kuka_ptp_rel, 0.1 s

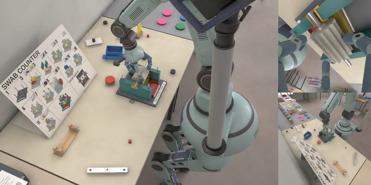R joints 3 10 124 -3 56 65, 275 -27 118, -35 -3 -94, 39 -91 -11, 72, tips 0 -45 146, 42 22 146, -32 22 146. Torso joints 208. Base. Camera -32 784 1013, 23 -60 -77, -92 -39 2

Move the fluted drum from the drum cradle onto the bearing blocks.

PTP_REL {A1 -0.05, A2 -0.29, A3 -0.52, A4 0.03, A5 0.81, A6 0.00}
GRIP(74.3)
SET_thumb({thumb_x 0.0, thumb_y -3.0, thumb_z 1.0})
SET_index({index_x 2.9, index_y 2.4, index_z 1.1})
SET_middle({middle_x -3.2, middle_y 1.0, middle_z 1.1})
